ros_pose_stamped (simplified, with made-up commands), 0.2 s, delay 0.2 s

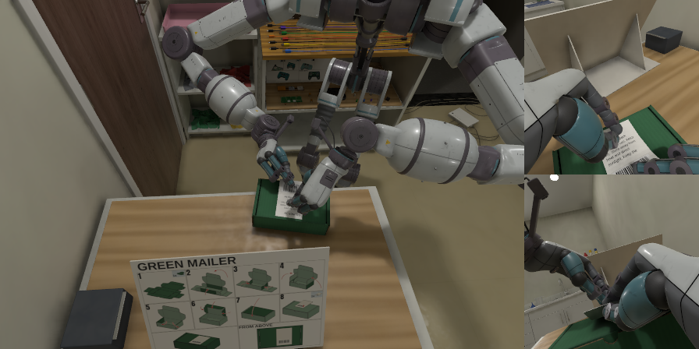R 586 -59 109, 51 81 -29, 77 -28 58, 0, tips 22 50 152, 28 63 155, 8 56 79. L 652 -19 117, 4 -42 -91, -99 -11 1, 0, tips 20 -47 150, 31 -59 153, 9 -55 79. Base. Camera 1091 73 818, -56 -24 -79, -40 91 1
right_pose: {position: {x: 0.5864, y: -0.0587, z: 0.1085}, orientation: {x: -0.541, y: -0.593, z: -0.587, w: 0.105}}
right_gripper: {position: 0.0000}
right_thumb: {thumb_x: 0.0219, thumb_y: 0.0496, thumb_z: 0.1519}
right_index: {index_x: 0.0282, index_y: 0.0628, index_z: 0.1547}
right_middle: {middle_x: 0.0085, middle_y: 0.0560, middle_z: 0.0789}
left_pose: {position: {x: 0.6524, y: -0.0187, z: 0.1165}, orientation: {x: 0.729, y: -0.650, z: 0.158, w: 0.146}}
left_gripper: {position: 0.0000}
left_thumb: {thumb_x: 0.0200, thumb_y: -0.0473, thumb_z: 0.1496}
left_index: {index_x: 0.0309, index_y: -0.0587, index_z: 0.1531}
left_middle: {middle_x: 0.0089, middle_y: -0.0550, middle_z: 0.0786}
base: {forward: 0.0000, left: 0.0000, turn_left: 0.000}

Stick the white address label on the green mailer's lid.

right_pose: {position: {x: 0.5866, y: -0.0584, z: 0.1084}, orientation: {x: -0.541, y: -0.593, z: -0.587, w: 0.105}}
right_thumb: {thumb_x: 0.0328, thumb_y: 0.0756, thumb_z: 0.1409}
right_index: {index_x: 0.0312, index_y: 0.0348, index_z: 0.1407}
right_middle: {middle_x: 0.0085, middle_y: 0.0552, middle_z: 0.0795}
left_pose: {position: {x: 0.6523, y: -0.0189, z: 0.0939}, orientation: {x: 0.729, y: -0.650, z: 0.158, w: 0.146}}
left_thumb: {thumb_x: 0.0212, thumb_y: -0.0463, thumb_z: 0.1503}
left_index: {index_x: 0.0280, index_y: -0.0587, index_z: 0.1531}
left_middle: {middle_x: 0.0088, middle_y: -0.0549, middle_z: 0.0830}
base: {forward: 0.0000, left: -0.0001, turn_left: 0.000}
